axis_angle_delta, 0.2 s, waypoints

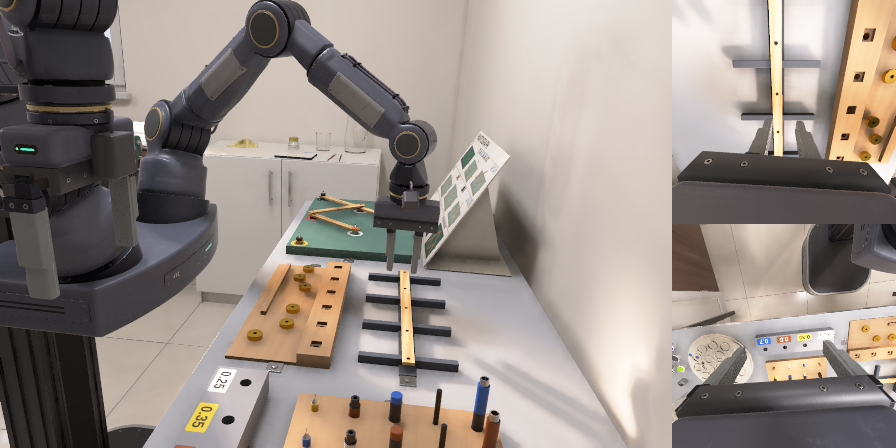R 268 -421 255, 0 0 -100, 0 100 0, 110. L 560 27 88, 0 0 -100, -100 6 0, 32. Base. Camera 543 -799 430, -12 94 -31, 99 14 4

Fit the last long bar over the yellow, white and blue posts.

right position: 0.0 0.0 0.0
left position: 1.3 -3.1 -1.7; rotation: -0.10 -0.14 0.98 3.6
base: 0.0 0.0 0.0
